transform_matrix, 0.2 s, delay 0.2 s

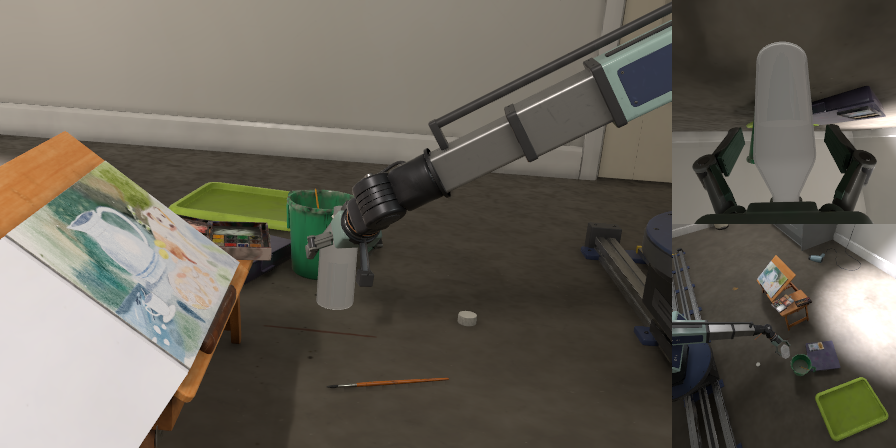R 724 -52 100, 45 -62 -64, 81 58 0, 96. Base. Camera 323 1374 614, 26 -92 -30, -95 -29 7
matrix: -0.375 0.812 0.447 0.724 0.522 0.584 -0.622 -0.052 -0.766 -0.001 -0.643 0.100; gripper: 0.096
base: 0.000 0.000 0.000

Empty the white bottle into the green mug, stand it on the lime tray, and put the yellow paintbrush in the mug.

matrix: -0.376 0.812 0.447 0.727 0.522 0.584 -0.622 -0.056 -0.766 0.000 -0.643 0.095; gripper: 0.056
